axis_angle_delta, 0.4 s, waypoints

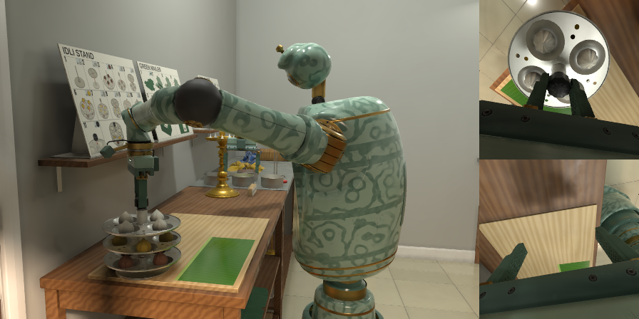R 384 -331 193, 0 17 -99, -100 -7 -1, 110. L 530 241 196, 0 1 -100, 58 -81 0, 33. Base. Camera 73 1203 448, 20 -97 -14, -98 -20 1

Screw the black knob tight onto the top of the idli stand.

right position: 0.0 0.1 0.0
left position: -0.2 0.0 -0.5; rotation: 0.00 0.01 -1.00 52.9; gripper: 0.0
base: 0.0 0.0 0.0
